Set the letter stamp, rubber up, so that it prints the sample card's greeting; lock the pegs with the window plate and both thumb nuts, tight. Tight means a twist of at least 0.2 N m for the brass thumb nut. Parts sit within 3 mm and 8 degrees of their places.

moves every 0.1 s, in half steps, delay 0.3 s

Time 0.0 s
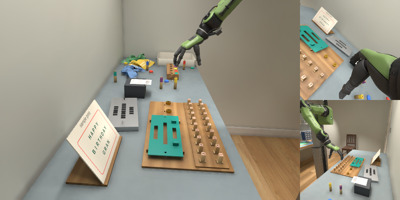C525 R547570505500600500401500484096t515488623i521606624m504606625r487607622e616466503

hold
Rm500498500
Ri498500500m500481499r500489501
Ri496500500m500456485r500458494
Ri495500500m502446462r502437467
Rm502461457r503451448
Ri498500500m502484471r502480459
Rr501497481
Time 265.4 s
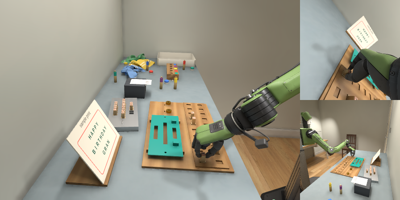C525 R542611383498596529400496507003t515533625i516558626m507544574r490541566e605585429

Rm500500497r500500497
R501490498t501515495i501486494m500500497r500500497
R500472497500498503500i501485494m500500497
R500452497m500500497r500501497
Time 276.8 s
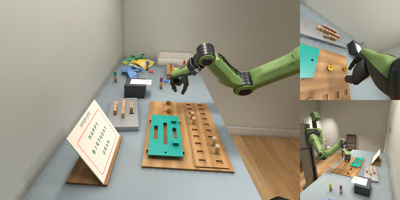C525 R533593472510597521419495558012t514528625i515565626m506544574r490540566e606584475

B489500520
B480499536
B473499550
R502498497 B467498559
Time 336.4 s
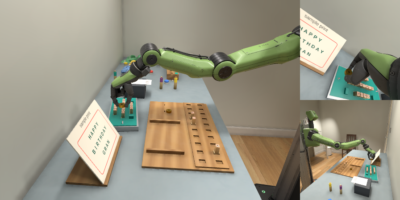C525 R472593436500600501401500513010t516529624i515564625m506545563r490543556e567557449

hold
hold
Rt500514496
R501498498
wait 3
R501528496499500502500
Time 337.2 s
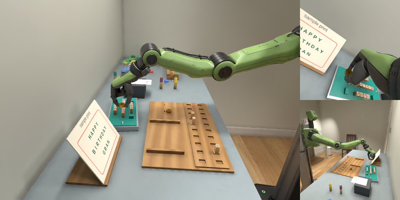C525 R472593436500600501401500513010t516529624i515564625m506545563r490543556e567557449

R500554493499500504500
R500562493
R500550497
R500538500
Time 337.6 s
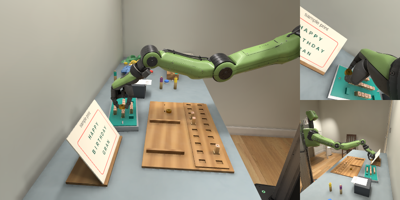C525 R472597435499600501401499513010t516529624i515564625m506545563r490543556e568558449

R500528500499500502500
R500516500
hold
hold
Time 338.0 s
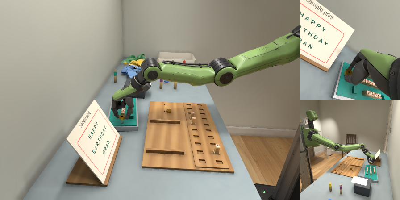C525 R472607435498600500401498513010t516529624i515564625m506545563r490543556e569562449

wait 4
R502498501500502500500
R503500502
hold
R502502501
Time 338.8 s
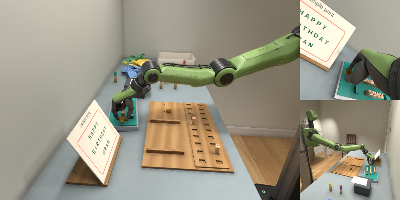C525 R472608435497600500401498513010t516529624i515564625m506545563r490543556e570563449

R500504500
R500506500
R500504500
hold
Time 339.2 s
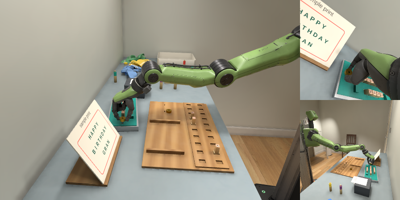C525 R473608435498600500401498514010t516529624i515564625m506545563r490543556e570564449

hold
hold
Rt499514496
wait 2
R501502498500500503500
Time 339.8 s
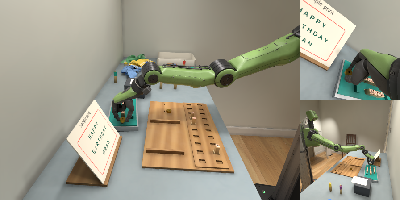C525 R472609435498600500401498514010t516529624i515564625m506545563r490543556e570564449

R501506498
hold
R500504500
hold
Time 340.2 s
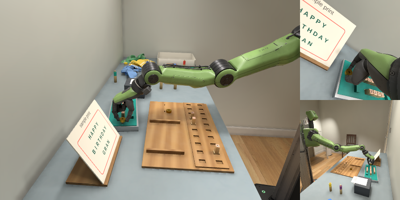C525 R472609435497600500401497514010t515529624i515564625m506545563r490543556e570565449

hold
hold
R500500500
Rt501510497i502489497
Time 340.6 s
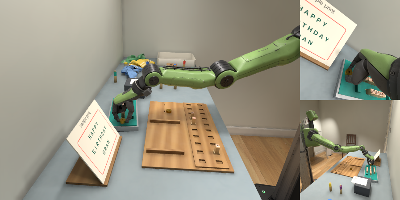C525 R472611435496600500401496514010t515529624i515564625m506545563r490543556e570565449

Rt500504499i500496499
Rt500499500i500501500
Rt500498500i500502500
Rt500497500i500503500
Rt500496500i500504500
Rt500490500i500511500m500499505r500498504
Rt500491500i500509500m500500506r500499505
Rm500500506r500499505
